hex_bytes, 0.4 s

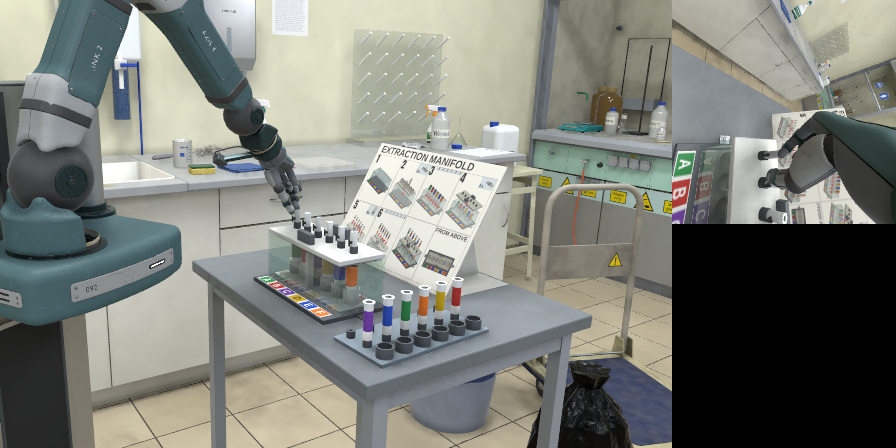R -82 296 1306, 38 92 -6, 21 -2 98, 11, tips 15 28 124, 15 64 126, 6 43 74. Base. Camera 464, 1 25 97, 100 -3 0

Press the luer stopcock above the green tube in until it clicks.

7B57EF72E800800800E05800800800800800800800800800800800800
